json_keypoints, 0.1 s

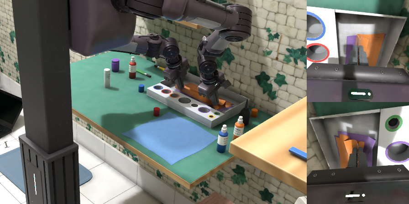R 587 -113 42, 40 0 -92, -92 1 -40, 2. L 589 75 40, 40 -1 -92, 92 -1 40, 2. Base. Camera -694 -990 852, 64 61 -48, 71 -71 5
{"right": {"points": [539.2, -112.5, 151.8, 597.5, -113.1, 46.4, 577.2, -113.0, 37.4]}, "left": {"points": [541.7, 75.2, 149.7, 599.5, 74.5, 44.0, 579.2, 74.7, 35.2]}, "base": [0.0, 0.0, 0.000]}

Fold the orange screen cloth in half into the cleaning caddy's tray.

{"right": {"points": [540.5, -113.1, 142.1, 593.1, -113.5, 33.7, 573.0, -113.3, 26.1]}, "left": {"points": [542.2, 74.2, 140.1, 593.8, 74.2, 31.3, 574.8, 74.4, 24.2]}}
